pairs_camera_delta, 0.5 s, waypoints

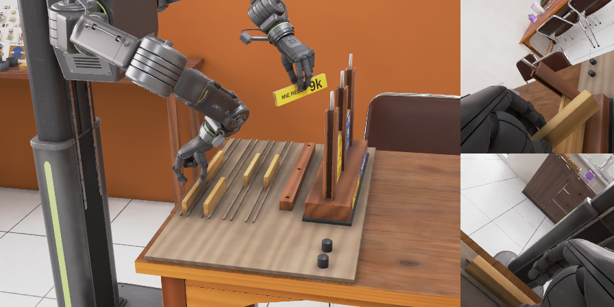R -90 63 1563, 4 92 38, -97 -6 25, 30, tips 13 17 105, 20 60 106, 5 61 105, -9 34 56, -19 33 50. L 164 -160 1539, 22 92 32, -50 -17 85, 6, tips 12 -30 105, 20 -48 105, 5 -48 106, -9 -36 47, -18 -35 43. Base. Camera 1479, -3 -93 -38

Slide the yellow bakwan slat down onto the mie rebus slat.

R: position x=+0 y=+0 z=+0 grip=-1 thumb thumb_x=+0 thumb_y=+0 thumb_z=+0 index index_x=+0 index_y=+0 index_z=+0 middle middle_x=+0 middle_y=+0 middle_z=+0 ring ring_x=+0 ring_y=+0 ring_z=+0 little little_x=+0 little_y=+0 little_z=+0 | L: position x=+34 y=-3 z=-59 rotation rx=-7.6 ry=-27.0 rz=-10.5 grip=-6 thumb thumb_x=+1 thumb_y=-17 thumb_z=-6 index index_x=-1 index_y=+8 index_z=-3 middle middle_x=+0 middle_y=+9 middle_z=-4 ring ring_x=+0 ring_y=+1 ring_z=+0 little little_x=+0 little_y=+0 little_z=+0 | base forward=+0 left=+0 turn_left=+0.0
